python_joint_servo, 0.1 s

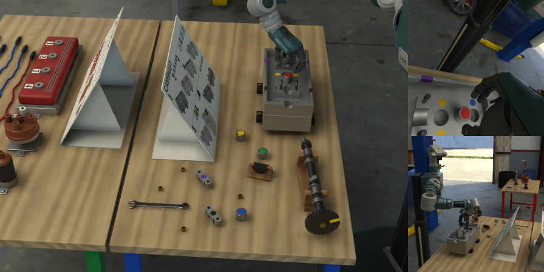R joints 51 87 -63 111 119 -91 -109, 313 -326 163, 0 0 -100, -64 77 0, 46, tips 15 16 124, 23 77 125, 6 78 125, -10 40 66, -22 39 60. Torso joints 754. Base. Camera 1044 1259 1308, -21 -74 -64, -96 27 0
arm.servo_j([0.888, 1.514, -1.091, 1.937, 2.078, -1.590, -1.897])
arm.gripper.move(0.046)
arm.move_thumb(0.015, 0.016, 0.124)
arm.move_index(0.023, 0.077, 0.125)
arm.move_middle(0.006, 0.078, 0.125)
arm.move_ring(-0.010, 0.040, 0.066)
arm.move_little(-0.022, 0.039, 0.060)
torso.move(0.754)
base.move(0.000, 0.000, 0.000)

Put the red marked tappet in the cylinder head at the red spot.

arm.servo_j([0.851, 1.500, -1.115, 1.921, 2.048, -1.543, -1.927])
arm.gripper.move(0.047)
arm.move_little(-0.021, 0.039, 0.060)
base.move(0.000, 0.000, -0.001)
